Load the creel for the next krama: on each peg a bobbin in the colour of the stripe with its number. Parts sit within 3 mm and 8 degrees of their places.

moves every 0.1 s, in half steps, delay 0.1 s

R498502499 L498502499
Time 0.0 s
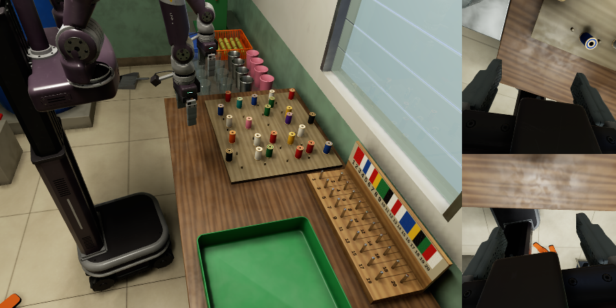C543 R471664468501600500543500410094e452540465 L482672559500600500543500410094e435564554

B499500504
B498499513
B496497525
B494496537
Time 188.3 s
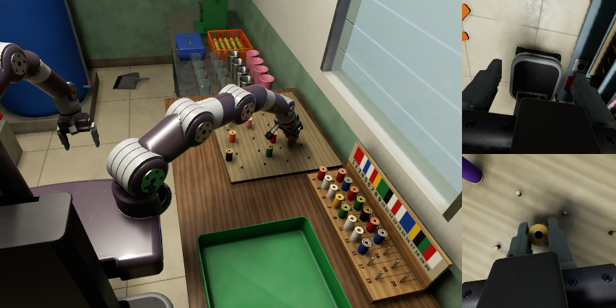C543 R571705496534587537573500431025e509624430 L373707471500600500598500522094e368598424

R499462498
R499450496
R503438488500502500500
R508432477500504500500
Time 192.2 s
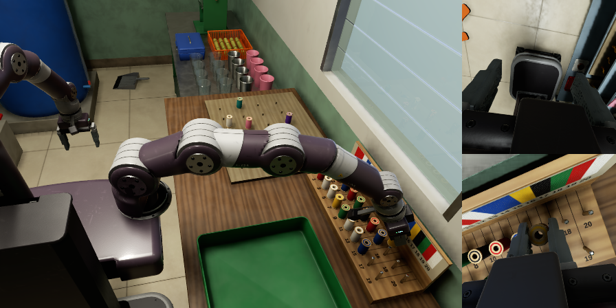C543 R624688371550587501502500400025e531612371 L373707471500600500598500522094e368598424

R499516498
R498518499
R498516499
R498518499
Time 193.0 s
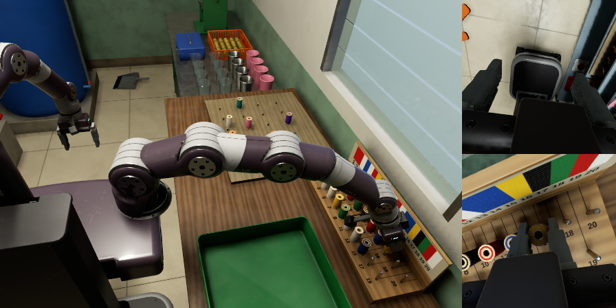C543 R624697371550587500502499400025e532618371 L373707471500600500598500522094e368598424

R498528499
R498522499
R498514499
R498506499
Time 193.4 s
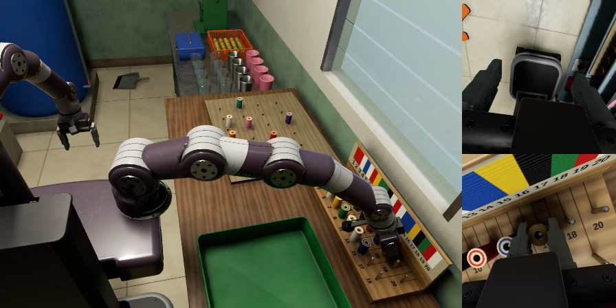C543 R624702371550586500502499400025e533622371 L373707471500600500598500522094e368598424

hold
hold
R498500499500500500510
R498500499500500500505
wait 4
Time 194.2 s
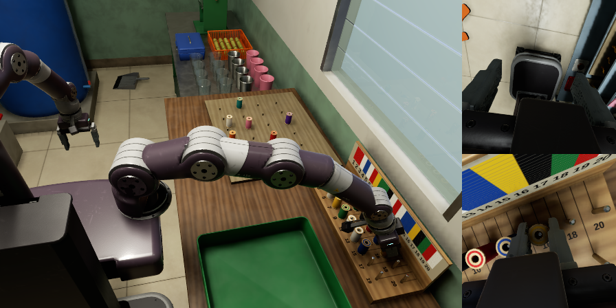C543 R624702371550586500502499400030e533622371 L373707471500600500598500522094e368598424

R499496498
R499486498
R498470499
R498458499
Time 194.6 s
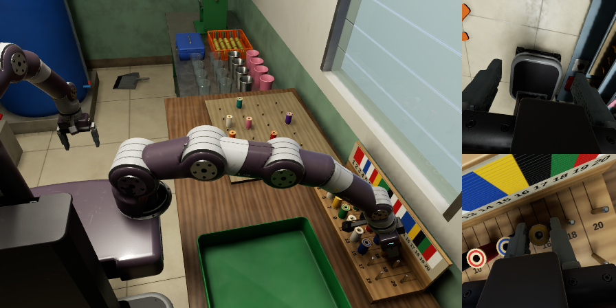C543 R624700370550587500502499400030e533620371 L373707471500600500598500522094e368598424

R490452506
R477454517500498500500
R458466534499494502504
R434482553499490502500
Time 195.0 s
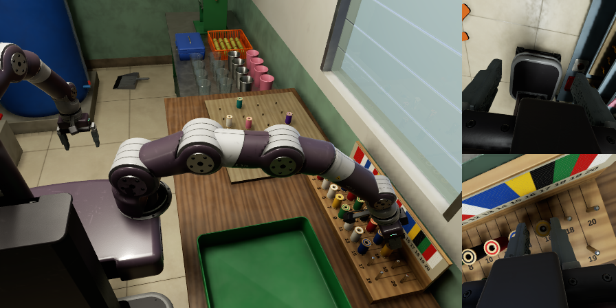C543 R621690373550586501503499400032e529608373 L373707471500600500598500522094e368598424

R421494566499488502500
R415498571499486504500
R413500572499486504500
R413502572499484504500
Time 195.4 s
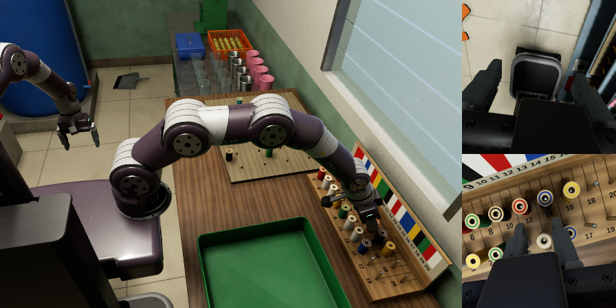C543 R602689389549587505513498401034e521595380 L373707471500600500598500522094e368598424

R410502574500482506500
R413502572500482506500
R413502572500482506500
R412502574500480508500
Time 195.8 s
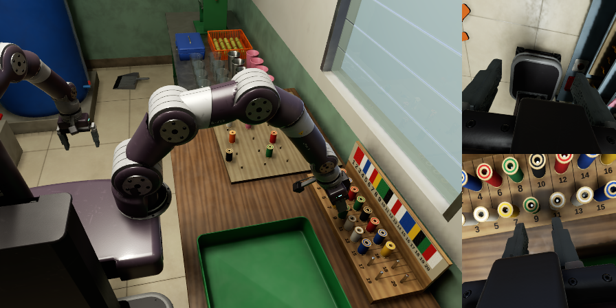C543 R584689405545589511526499403034e512587387 L373707471500600500598500522094e368598424

R412502574498480508500
R412502576498478506500
R412502574500476506500
R412502574500476506500
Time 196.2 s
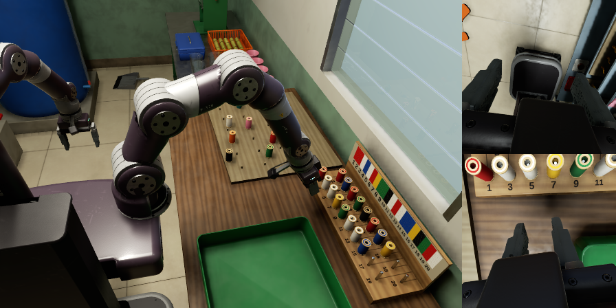C543 R568689418540590516539499408034e504582394 L373707471500600500598500522094e368598424

R410502576498474508500
R411502578497474505500
R411502578498472506500
R409502577498472506500
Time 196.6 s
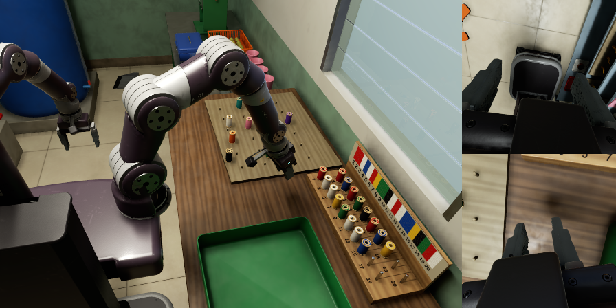C543 R547689436532592522557499418034e496579401 L373707471500600500598500522094e368598424

R409502577498472506500
R410502576499470504500
R410510574497470503500
R412520576497470503500
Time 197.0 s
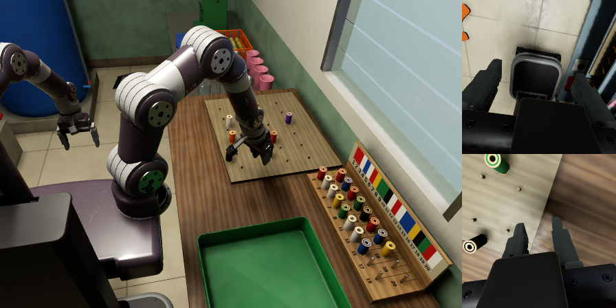C543 R528690451525594526574499432034e489578409 L373707471500600500598500522094e368598424

R417526571499472502500
R421526564501474502500
R429520556501478502500
R448512542499482502500
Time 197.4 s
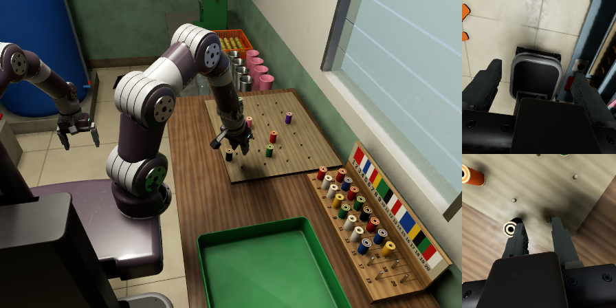C543 R514694463519594529584500445034e483581417 L373707471500600500598500522094e368598424

R466506526500488500500
hold
R493500502
hold
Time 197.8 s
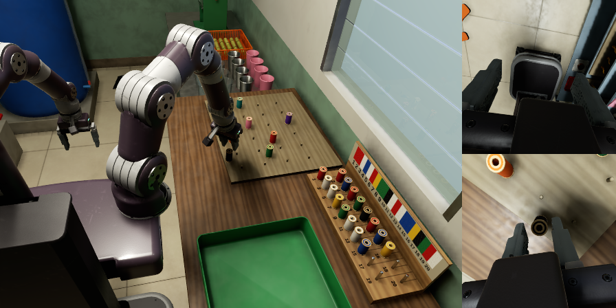C543 R509695468517594529587500451034e481582419 L373707471500600500598500522094e368598424

hold
hold
R500514500
R500526500
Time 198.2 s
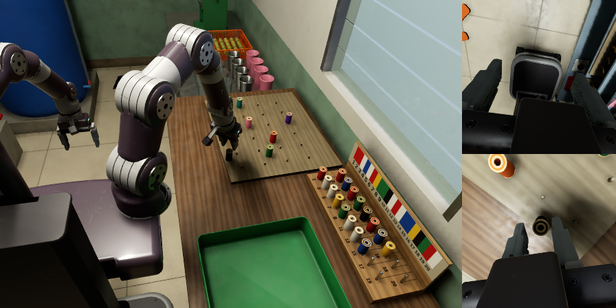C543 R509696468517594530587500451034e481583420 L373707471500600500598500522094e368598424

R499536498
R499538498
R501532498
R499526498
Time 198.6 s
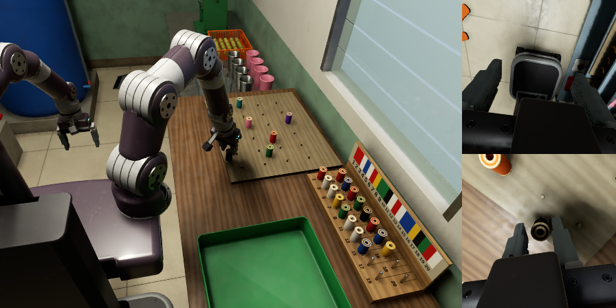C543 R509703468517594530587500451034e483588423 L373707471500600500598500522094e368598424

R499516498
R499508498e499510498 Le499500502
Re497506497
hold
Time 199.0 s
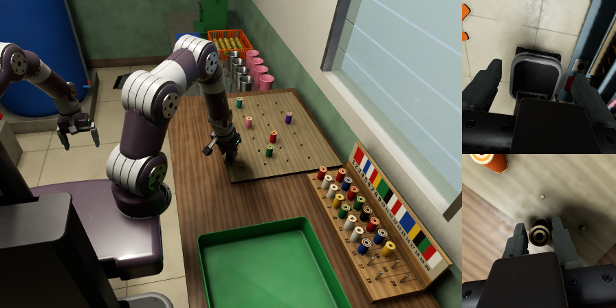C543 R509706468517594530587500451034e483590423 L373707471500600500598500522094e368598424

hold
R501502498500500500488
hold
hold
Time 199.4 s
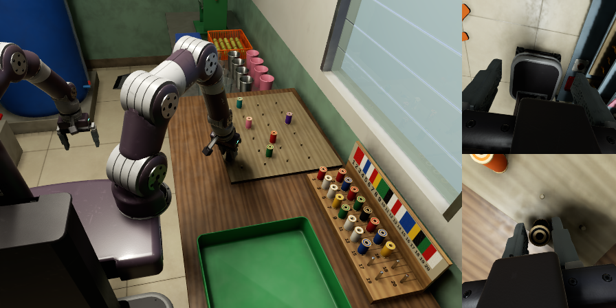C543 R509706468517594530587500451024e483590423 L373707471500600500598500522094e368598424

hold
hold
R499500498500500500497
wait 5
R501502498
hold
hold
R501490498
R501478498
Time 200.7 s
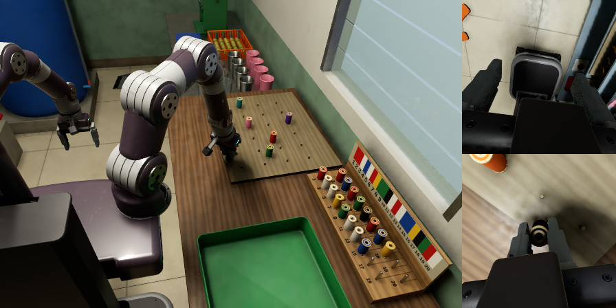C543 R509704468517594529587500451025e483590423 L373707471500600500598500522094e368598424

R501462498
R501450496
R504438491500504500500
R515432483500506500500
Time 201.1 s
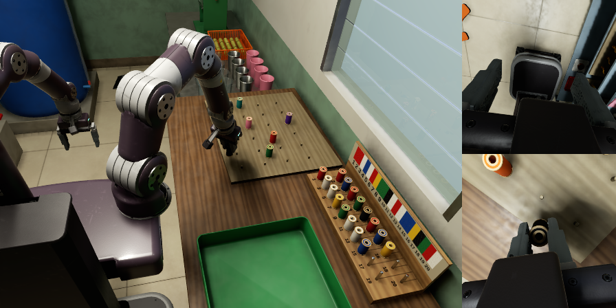C543 R509695467517594530587500450025e481582418 L373707471500600500598500522094e368598424

R534442464500512500500
R553460441500520500500
R566482429500526500500
R575494420500528500500
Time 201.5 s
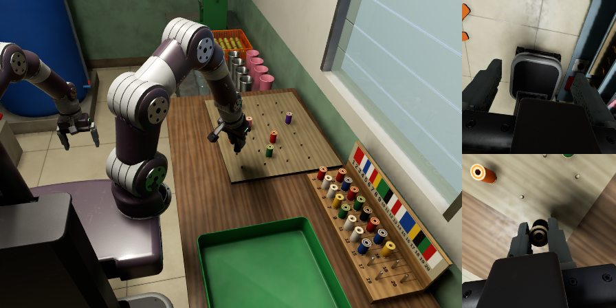C543 R521685455521594527578500437025e483575409 L373707471500600500598500522094e368598424

R578500415498530499500
R579502413498530499500
R579502413498530499500
R579502413499530498500
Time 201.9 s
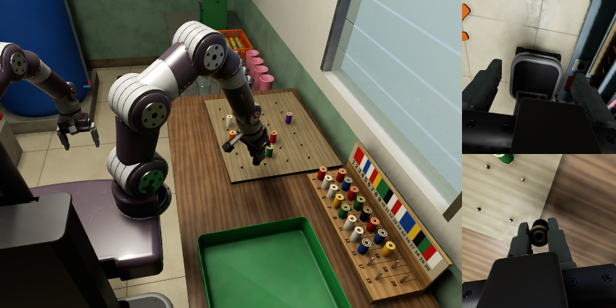C543 R538685437526594521562500422025e490575401 L373707471500600500598500522094e368598424

R579502413499528498500
R579502413498528499500
R579502413498528499500
R579504413497526497500
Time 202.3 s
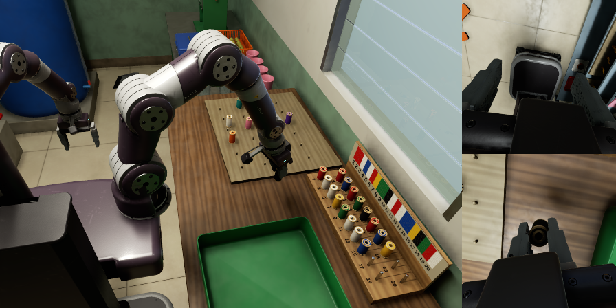C543 R553685422530594516548500412025e498576394 L373707471500600500598500522094e368598424

R576502415497524497500
R576502415499524498500
R576502415498524499500
R579502413498524499500
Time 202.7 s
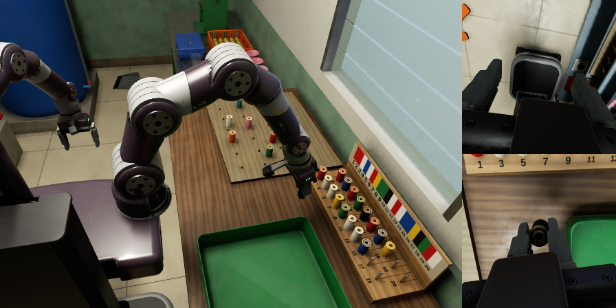C543 R569685404532594510532499405025e506580387 L373707471500600500598500522094e368598424

R576502415499522498500
R576502415499520498500
R576500415501518498500
R576502417500518500500
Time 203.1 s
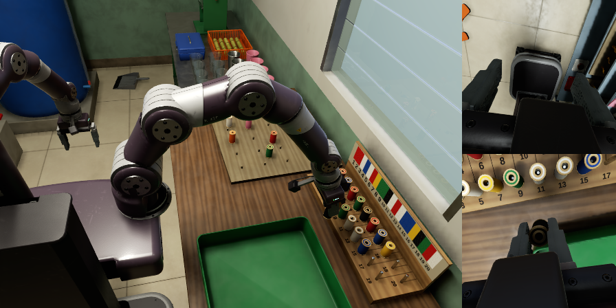C543 R588685385533594505516499401025e514586379 L373707471500600500598500522094e368598424

R576502417501516498500
R576504417501516498500
R570512423501514498500
R561520433501512498500
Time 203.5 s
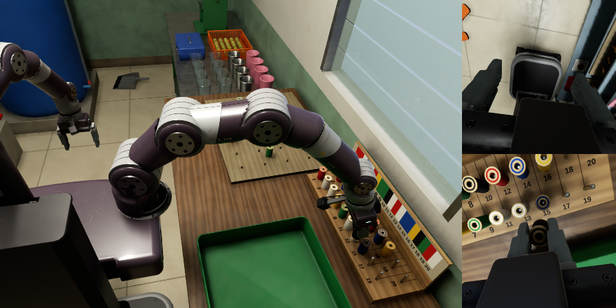C543 R602686370533594502507500400025e523596371 L373707471500600500598500522094e368598424

R547518448501508498500
R531510463501506498500
R516504479
hold
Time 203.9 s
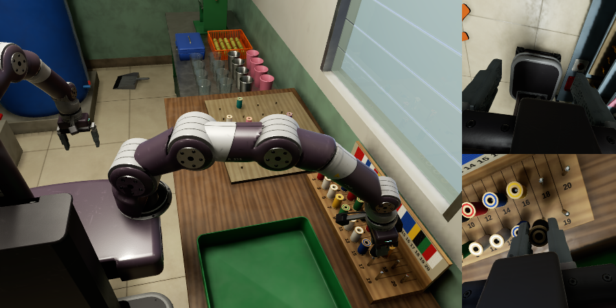C543 R609688362534594501502501400025e528604366 L373707471500600500598500522094e368598424

hold
hold
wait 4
R498500501
hold
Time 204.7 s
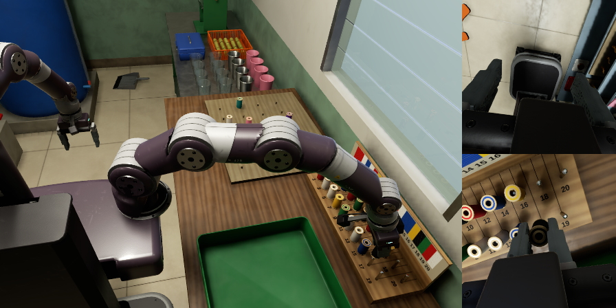C543 R609688362534594501502500400025e528604367 L373707471500600500598500522094e368598424

hold
hold
R497508497
R497514497499500502500
R496516499
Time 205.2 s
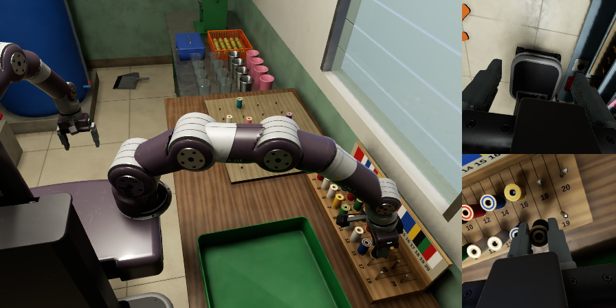C543 R609690362533594501502500400025e528605367 L373707471500600500598500522094e368598424

R498516499
R498518499
R499518498
R498526499
